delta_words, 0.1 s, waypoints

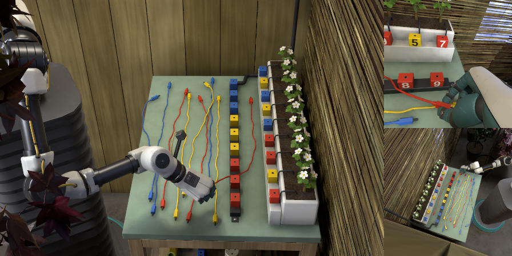R 5 1160 1058, 21 90 37, 87 0 -50, 1, tips 17 35 125, 16 57 126, 7 44 68, -10 41 60, -21 40 54. Base. Camera 1242, -2 65 76, 100 4 0

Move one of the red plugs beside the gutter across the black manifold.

R left 19 down 39 away 8 tipaway 1 cw 1 close 1t500506498i501494498m500500500r500500500l501500500 B500499500
